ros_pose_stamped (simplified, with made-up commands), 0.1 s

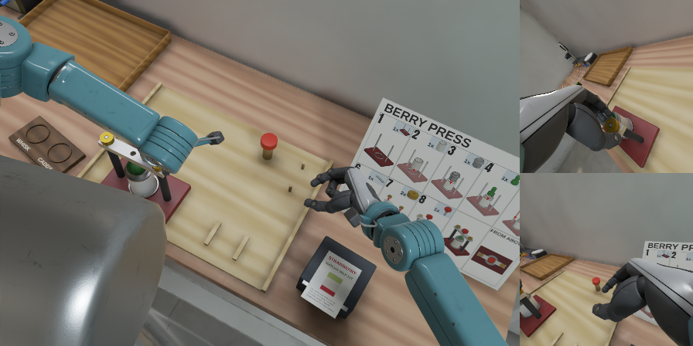R 468 -101 225, -14 73 -67, 98 19 0, 15, tips 15 25 125, 15 68 126, 7 44 74. L 397 200 181, 0 0 -100, -38 -93 0, 35, tips 15 -22 125, 21 -72 125, 4 -72 125. Camera 50 -179 960, 47 21 -86, 49 -87 5
right_pose: {position: {x: 0.4680, y: -0.1014, z: 0.2250}, orientation: {x: -0.579, y: -0.705, z: -0.260, w: 0.316}}
right_gripper: {position: 0.0155}
right_thumb: {thumb_x: 0.0150, thumb_y: 0.0254, thumb_z: 0.1248}
right_index: {index_x: 0.0153, index_y: 0.0681, index_z: 0.1258}
right_middle: {middle_x: 0.0065, middle_y: 0.0437, middle_z: 0.0741}
left_pose: {position: {x: 0.3965, y: 0.2000, z: 0.1805}, orientation: {x: 0.981, y: -0.191, z: 0.001, w: 0.001}}
left_gripper: {position: 0.0350}
left_thumb: {thumb_x: 0.0153, thumb_y: -0.0218, thumb_z: 0.1245}
left_index: {index_x: 0.0208, index_y: -0.0718, index_z: 0.1252}
left_middle: {middle_x: 0.0037, middle_y: -0.0717, middle_z: 0.1254}

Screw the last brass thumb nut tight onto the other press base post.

right_pose: {position: {x: 0.4679, y: -0.1012, z: 0.2248}, orientation: {x: -0.579, y: -0.705, z: -0.260, w: 0.316}}
right_gripper: {position: 0.0156}
right_thumb: {thumb_x: 0.0149, thumb_y: 0.0256, thumb_z: 0.1248}
right_index: {index_x: 0.0151, index_y: 0.0681, index_z: 0.1258}
right_middle: {middle_x: 0.0057, middle_y: 0.0439, middle_z: 0.0744}
left_pose: {position: {x: 0.3967, y: 0.2001, z: 0.1804}, orientation: {x: 0.981, y: -0.193, z: 0.000, w: 0.002}}
left_gripper: {position: 0.0331}
left_thumb: {thumb_x: 0.0153, thumb_y: -0.0248, thumb_z: 0.1245}
left_index: {index_x: 0.0207, index_y: -0.0699, index_z: 0.1252}
left_middle: {middle_x: 0.0037, middle_y: -0.0693, middle_z: 0.1253}
